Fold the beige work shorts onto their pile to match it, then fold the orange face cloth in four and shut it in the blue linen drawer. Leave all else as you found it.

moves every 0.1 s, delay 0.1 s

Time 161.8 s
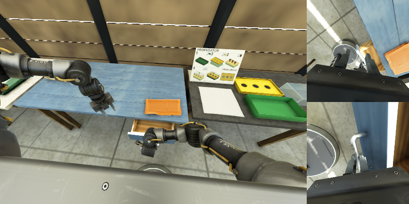C552 R500702309505593536511463592012e555617298 L436636339509600499577494564046e381537319 E505552

R499500492498501501500
hold
hold
R499500491498501501500
R498500488497501501500
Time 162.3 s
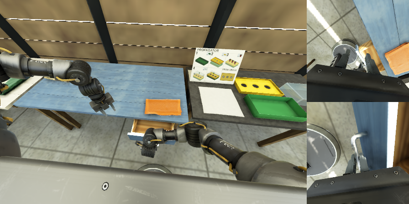C552 R500702308505593536511464593012e555617298 L436636339509600499577494564046e381537319 E505552

R498500486496501501500
R498500486
hold
hold
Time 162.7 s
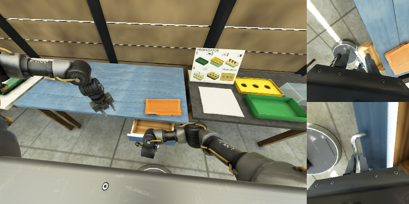C552 R500702305505594534511466593012e555618297 L436636339509600499577494564046e381537319 E505552

hold
R498500489497501502500
R498500485496501502500
R497501483496501502500
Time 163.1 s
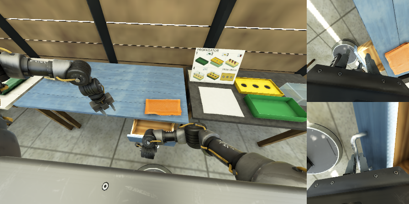C552 R500702303505594532511467594012e555618296 L436636339509600499577494564046e381537318 E505552

R497501483496501502500
R497501483496501502500
R497501483495501502500
R497501483
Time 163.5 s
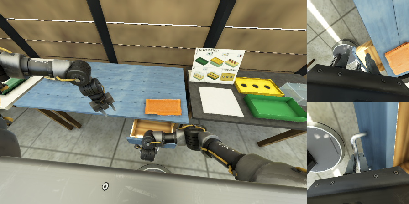C552 R499702299504595529511470595012e555620295 L436636339509600499577494564046e381537319 E505552

R497501483496501502500
hold
R498501491
hold
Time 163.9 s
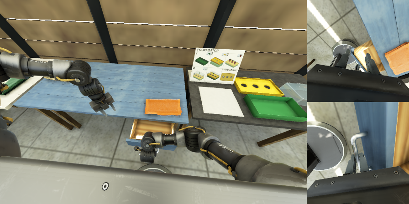C552 R499702297504596528511472595012e554621294 L436636339509600499577494564046e381537319 E505552

hold
R498501489
R497501485
R497501483
R497501483
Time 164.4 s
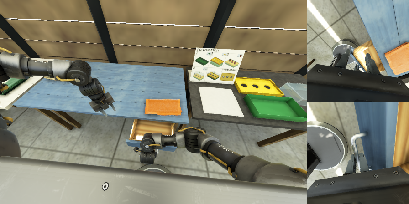C552 R498702294504596528511472595012e554622292 L436636339509600499577494564046e381537319 E505552

R497501483
R497501484
hold
R498501491
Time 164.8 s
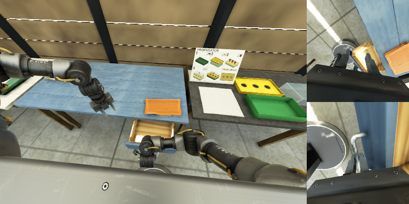C552 R498702291504596528511472595012e553623290 L436636339509600499577494564046e381537319 E505552

hold
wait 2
R498501488
R497501483e497502496
R497501481e495501496
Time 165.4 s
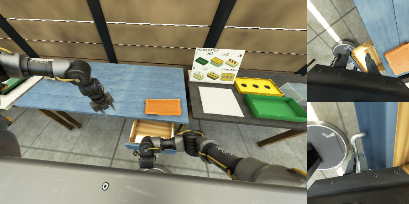C552 R498702288504596528511472595012e552624289 L436636339509600499577494564046e381537318 E505552

R497501483e495500498
R498501486
R498501490
hold
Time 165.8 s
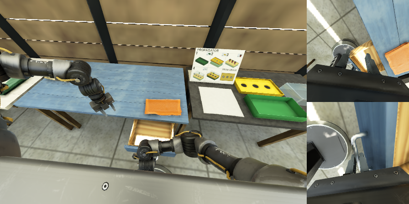C552 R497702285504596528511472595012e550623289 L436636339509600499577494564046e381537319 E505552

hold
R498501490496501501500
R497501486494501501500
R497501484493501502500e501500500
R497501484494501502500e501499502
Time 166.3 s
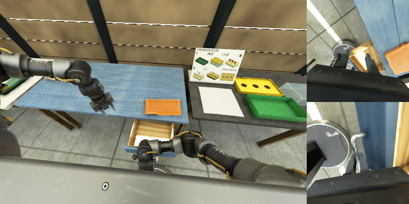C552 R497702284504597524511476596012e550624289 L436636339509600499577494564046e381537319 E505552

R497501485494501502500e501499502
R497501486495501502500e501499502
R498501489496501502500
hold
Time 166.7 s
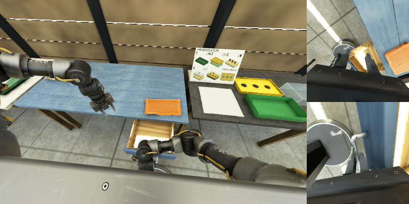C552 R497702280503598519511480597012e549622290 L436636339509600499577494564046e381537319 E505552

R498501493
hold
L501499499
L508499501501501500500
L516499504501503501500
L524500506501504501500
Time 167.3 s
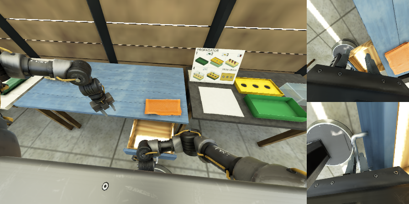C552 R497702280503598519511481598012e550622291 L439635340509600500578493563046e384537321 E505552

L528500508502504501503
L533499509503505501500
L536499511503506501500
L541500512503507502500e542497521
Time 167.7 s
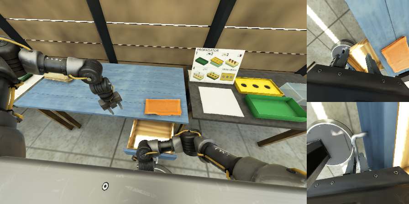C552 R497702280503598519511481598012e550622290 L450635343507600502582493557049e396537328 E505552

L543501514503507502500e546497520
L546502515503508502500e548498518
L546503515504508502504
L547504517504509502500
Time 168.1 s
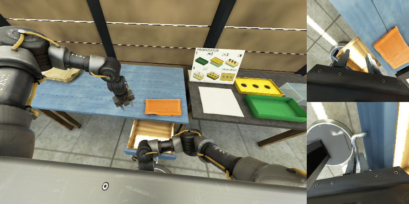C552 R496701280503598519511481598012e549622290 L468636349505600505587494548049e416536336 E505552

L547504518504509502500
L546506518504509502500
L546507518505510502504
L542508518505510502500
